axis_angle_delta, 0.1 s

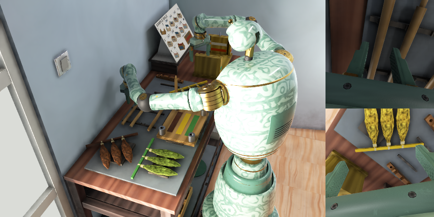R 505 -68 281, -1 0 -100, 6 100 0, 110. L 616 353 83, 0 0 -100, -85 -53 0, 36. Base. Camera -717 1042 1156, 66 -45 -60, -59 -81 -5

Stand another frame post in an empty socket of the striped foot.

right position: 0.0 0.0 0.0
left position: 0.0 -0.1 -2.4; rotation: -0.77 0.17 -0.61 0.1
base: 0.0 0.0 0.0
